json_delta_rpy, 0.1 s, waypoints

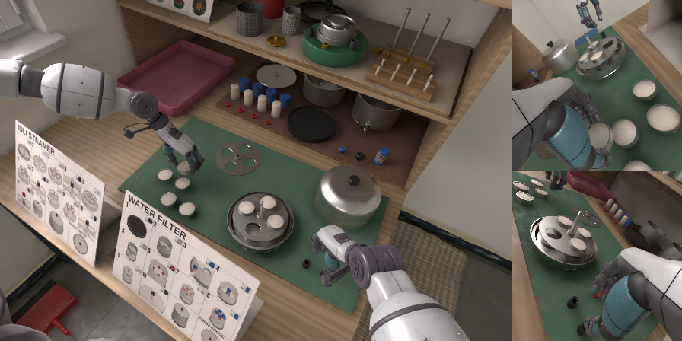R 615 -279 112, 0 1 -100, 69 73 1, 38, tips 21 29 153, 34 87 154, 9 87 154. L 643 284 90, 1 1 -100, -28 96 1, 46, tips 22 -23 153, 33 -89 155, 9 -90 154. Base. Camera 201 -303 926, 53 34 -77, 58 -82 3

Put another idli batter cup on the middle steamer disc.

{"right": {"position": {"x": -0.2, "y": -0.4, "z": -1.1}, "rotation": {"roll": 0.0, "pitch": 0.1, "yaw": 0.0}, "thumb": {"thumb_x": 0.1, "thumb_y": -0.7, "thumb_z": 0.1}, "index": {"index_x": 0.0, "index_y": 0.0, "index_z": 0.1}, "middle": {"middle_x": 0.0, "middle_y": -0.6, "middle_z": -0.5}}, "left": {"position": {"x": -13.7, "y": -74.3, "z": 14.2}, "rotation": {"roll": -0.3, "pitch": 0.1, "yaw": 0.6}, "grip": 0.27, "thumb": {"thumb_x": 0.9, "thumb_y": -14.7, "thumb_z": -2.1}, "index": {"index_x": -1.0, "index_y": 7.4, "index_z": -1.2}, "middle": {"middle_x": -0.1, "middle_y": 7.4, "middle_z": -2.1}}, "base": {"forward": 0.1, "left": -0.4, "turn_left": 0.0}}
